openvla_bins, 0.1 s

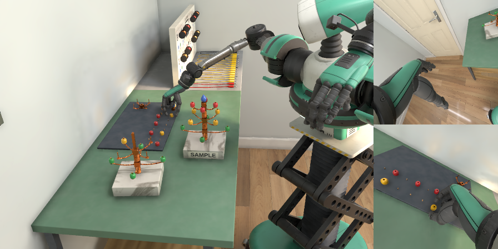R -70 -51 1567, 1 97 23, -99 -3 15, 16, tips 15 25 124, 15 69 125, 7 43 74, -10 40 66, -21 39 60. L 311 -25 750, 6 88 47, 86 -29 43, 96, tips 15 12 123, 21 -106 124, 4 -106 125, -13 -107 122, -28 -104 102. Base. Camera 1537, -6 -88 -47

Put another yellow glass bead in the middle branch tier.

128 129 128 128 128 128 27 128 129 128 128 127 128 128 128 128 128 128 128 128 128 128 128 128 128 128 128 128 255 128 128 128 128 128 128 128 128 128 128 128 128 128 128 128 128 128 128
